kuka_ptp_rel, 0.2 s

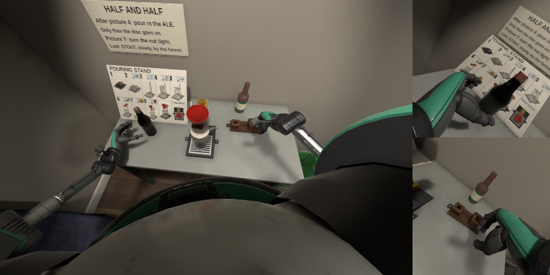R joints -29 38 5 122 13 -60 39, 351 -348 153, 0 1 -100, 95 -31 0, 22, tips 14 28 125, 24 65 125, 6 65 125, -10 40 66, -21 40 59. L joints 22 41 -61 55 45 35 89, 526 250 104, 50 -83 -25, -86 -50 -5, 88, tips 15 5 125, 21 -98 126, 4 -99 126, -12 -99 122, -28 -97 106. Torso joints 412. Base. Head -14 60. Camera 67 -16 703, 47 -12 -87, -24 -97 0

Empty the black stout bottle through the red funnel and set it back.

END
